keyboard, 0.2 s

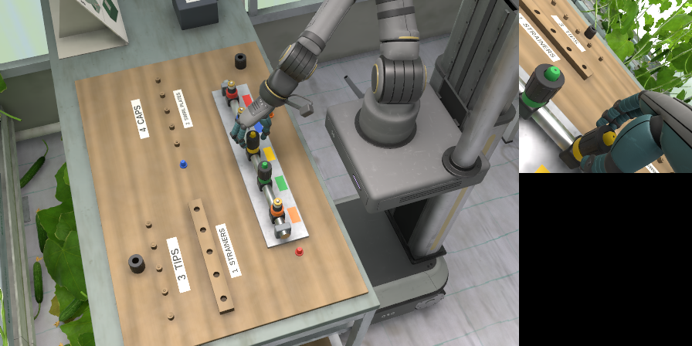R -14 1041 810, 1 100 0, -93 0 -36, 35, tips 13 15 105, 20 63 106, 6 63 105. Base. Camera 1135, 0 82 57, 100 0 0

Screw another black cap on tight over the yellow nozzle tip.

> d1 w1 q24 x1
